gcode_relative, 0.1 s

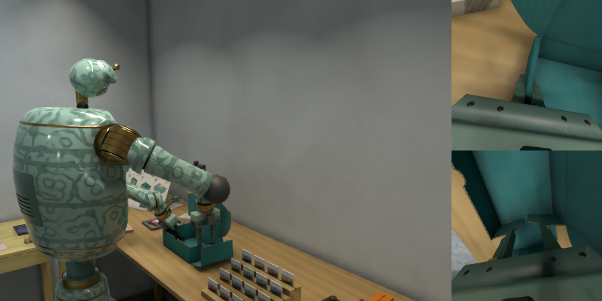R 434 -168 839, 1 0 -100, 99 -16 1, 50. L 476 49 795, 57 -9 -82, -17 -99 -1, 8. Base. Camera -571 -1319 1459, 69 71 -17, 72 -70 -1

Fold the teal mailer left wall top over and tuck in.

T1 G91 G1 X0.0 Y0.0 Z0.0 A0.0 B0.0 C0.0 S50.4
T2 G91 G1 X0.2 Y-1.9 Z-5.0 A0.0 B0.0 C0.0 S5.8
M100 (base) -0.1 0.2 0.1
